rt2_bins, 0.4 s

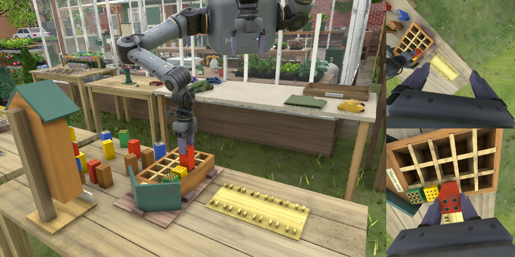R 421 -300 179, 0 0 -100, -81 58 0, 43. L 318 -40 527, 0 0 -100, 0 100 0, 94. Base. Camera 1383 -300 657, -93 3 -38, 5 100 -5

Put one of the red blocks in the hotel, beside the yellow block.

0 128 128 114 128 128 128 163 128 128 128 128 128 128 0 128 128 128
